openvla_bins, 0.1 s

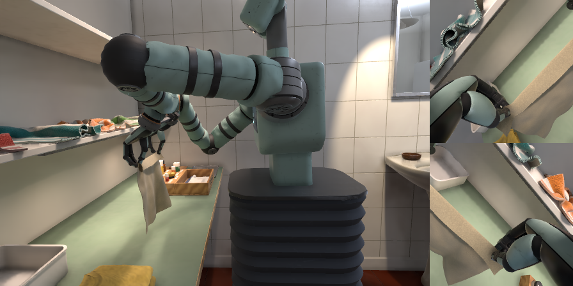R -209 33 972, 9 99 13, -99 8 10, 0, tips 13 37 102, 16 48 105, 4 47 104. L -226 60 787, 10 99 13, 99 -9 -11, 0, tips 13 -38 102, 17 -47 104, 3 -45 103. Base. Camera 438, -4 -99 -14

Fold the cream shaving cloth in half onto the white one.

135 121 139 128 128 128 0 128 128 128 128 128 128 128 128 128 135 121 138 128 128 128 0 128 128 128 128 128 128 128 128 128 128 128 128
